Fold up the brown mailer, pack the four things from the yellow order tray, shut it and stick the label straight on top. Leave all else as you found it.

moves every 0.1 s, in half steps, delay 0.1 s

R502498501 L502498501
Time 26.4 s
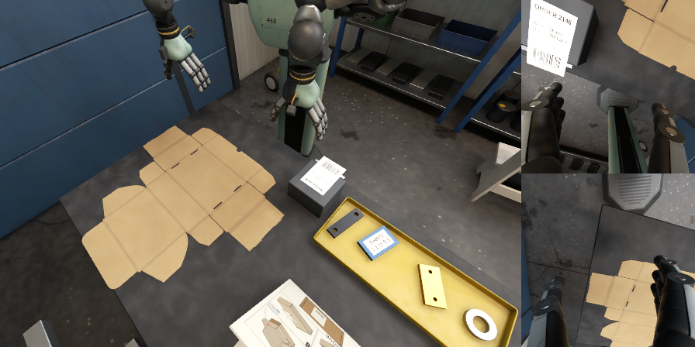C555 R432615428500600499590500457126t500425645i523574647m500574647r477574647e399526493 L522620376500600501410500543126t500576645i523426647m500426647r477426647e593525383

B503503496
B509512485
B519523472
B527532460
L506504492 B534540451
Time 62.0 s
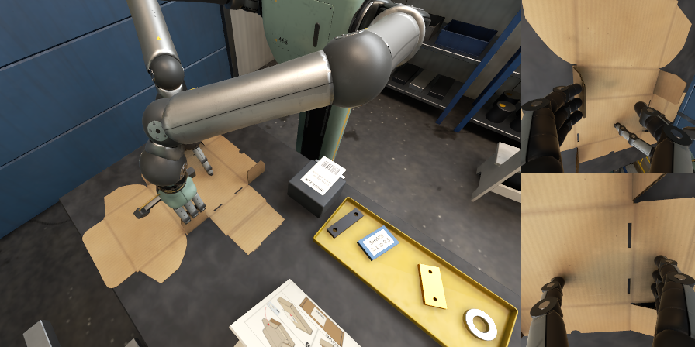C555 R439654373499600500430499571126t500424645i523574647m500574647r477574646e420549436 L443635324478595521433469568078t500549645i523453647m500453647r477453647e532549327

L586508515486500485500
Rr500495502 L598510527488500489500
L603512520490500490500
Rt500503501 L603514503
L602516487498502496500
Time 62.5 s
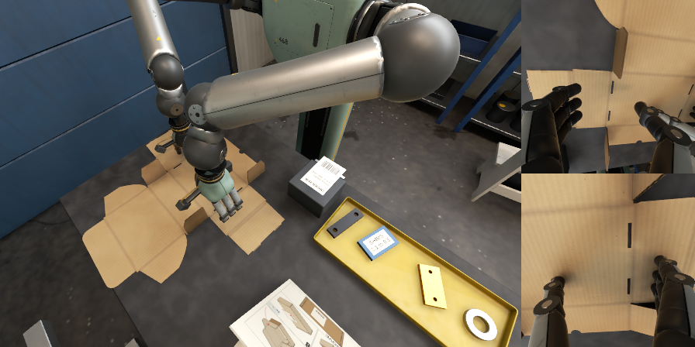C555 R439654373499600500430500571126t500424645i523574647m500574647r477574646e420549437 L468638326489599510431485570079t500549645i523453647m500453647r477453647e546543322

L606516480
Ri500495501 L600516481501500498500
L593526480
L575534484e560514490
L547528491
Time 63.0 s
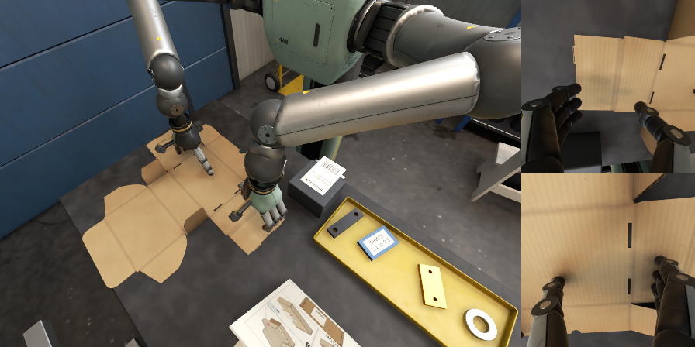C555 R439654373499600500430500571126t500425645i523574646m500574647r477574646e420549437 L495643321490599510431486571079t500549645i523453647m500453647r477453647e571545315

Ri500495502m500496501r500494503 L515510496
hold
hold
hold
Rr500494502
L500506500
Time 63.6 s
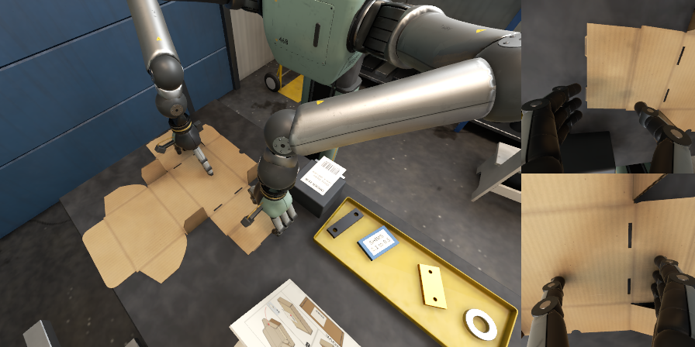C555 R439654373500600500430500571126t500425645i523574646m500574646r477574647e420549437 L499646320490599510431486571079t500549645i523453647m500453647r477453647e576546314

Ri500495503 L498522499
L494534501500502500500
L491536506
Ri500495502r500494502 L490528510
Rt500502501 L488516516
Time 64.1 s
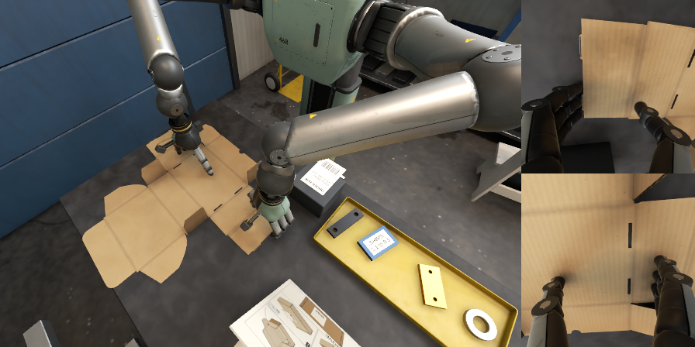C555 R439654373499600500430500571126t500425645i523574647m500574646r477574647e420549437 L498652320490599510431486571079t500549645i523453646m500453646r477453646e573549314

L484510518
Rm500496502 L484510518m500503501
L485510516
Ri500495501 L489510514i500505501m500508501r500505501
L493510510i500506501m500510501r500507501
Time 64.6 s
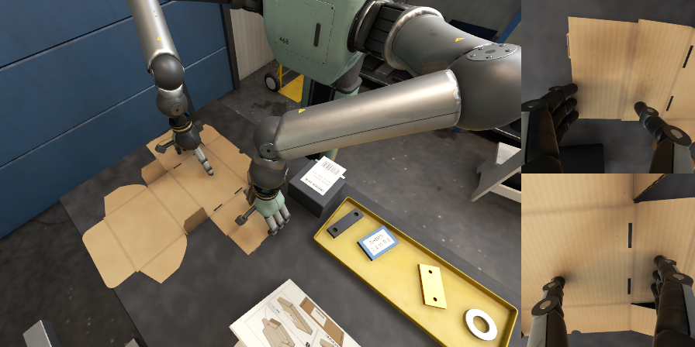C555 R439654373499600500430500571126t500425645i523574647m500574647r477574647e420549436 L496653323492599508431489571085t500549645i523448646m500446646r477447646e569549314

L493506510i500507501m500512501r500509501
L493504510i500508501m500513501r500510501
L493500510i500509501m500515501r500511501
L493496510i500510501m500516501r500512501
Rr500493502 L492490511i500510500m500517500r500513501
L489478514i500511500m500518500
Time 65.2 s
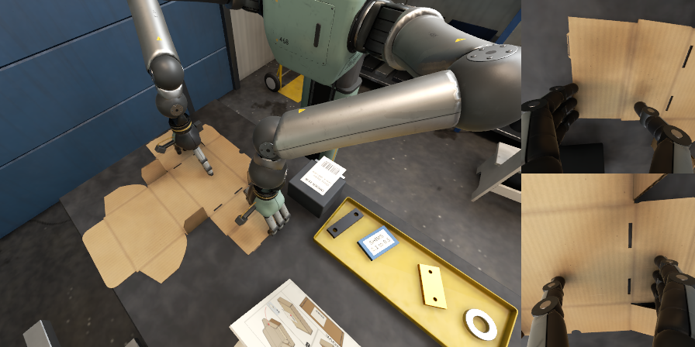C555 R439654373499600500430500571126t500425645i523574646m500574647r477574647e420549437 L496652323492599508431488571084t500549645i523449647m500446646r477448646e569549314

L484458518m500519500r500513500
Ri500495502 L476446525i500512500m500520500
Rt500501500 L467444533m500521500r500514500
L475456523i500513500m500522499r500515500e494476508
L511482488i500499500m500525499r500511500e527492501
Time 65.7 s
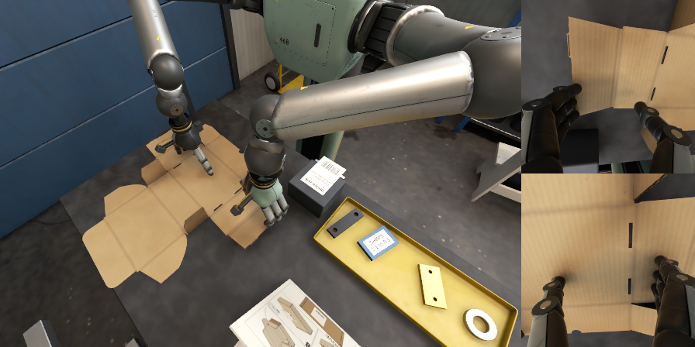C555 R439654373499600500430500571126t500425645i523574646m500575647r477574646e420549437 L494642325492599508431488571086t500549645i523457647m500445646r477450647e569544316

Rm500495502 L543506457i500493500m500526499r500496500e550512493
Ri500496502 L550530450m500508500r500492500e547522491
Ri500496502 L533544467m500490501r500492500
Rt500503501r500495502 L509554492i500498500m500485501
Ri500496502m500495501 L492548507
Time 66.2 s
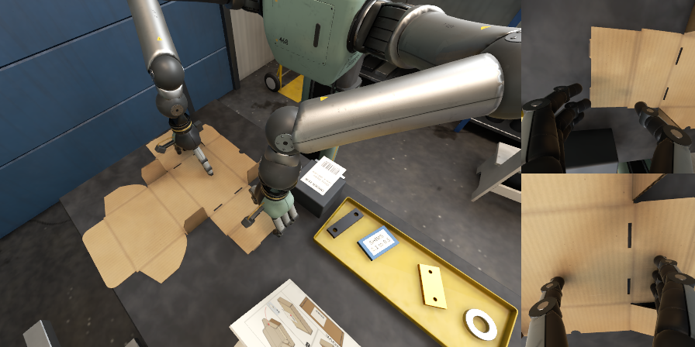C555 R439654373499600500430499571126t500424644i523574647m500574647r477573647e420549437 L500643318490599510431486571065t500549645i523454647m500467646r477456647e577546314

Rt500503502 L490534510m500494500
L492516507
Rt500504502 L496508505
Rm500496502
Lr500501500
